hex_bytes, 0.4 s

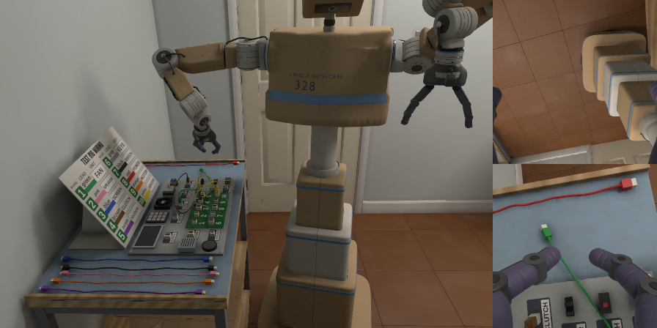R -185 645 1431, 3 84 55, 97 11 -22, 24, tips 0 -21 146, 0 20 147. L 466 356 913, 0 100 0, -96 0 27, 126, tips 0 75 146, 0 -74 147. Base. Camera 772, -2 45 89, 100 5 0

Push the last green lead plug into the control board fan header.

8AF60FA05BA881A4BDCE5800800800800800800805800801800800800000800800800800800800800800800
